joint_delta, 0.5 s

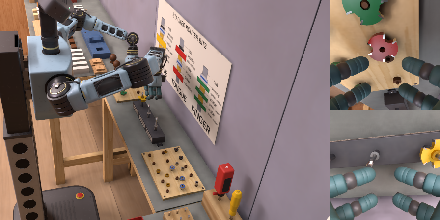R joints 111 8 -113 79 116 -80 -23, 476 -5 122, -6 -6 -100, 6 100 -6, 19, tips 19 -18 109, 19 18 109, -19 17 109, -19 -17 109. L joints 100 67 -115 91 -63 70 0, 473 315 42, -5 -38 -92, 97 -24 4, 35, tips 19 26 110, 19 -25 110, -19 -25 109, -19 25 109. Torso joints 652. Base. Camera 6 -1347 1044, 31 76 -57, 94 -32 9

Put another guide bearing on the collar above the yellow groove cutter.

R559808433743382564319501t500500500i500500500m500500500r500501499 L499500500499500500499500t500500500i500500500m500500500r500500500 B500500500
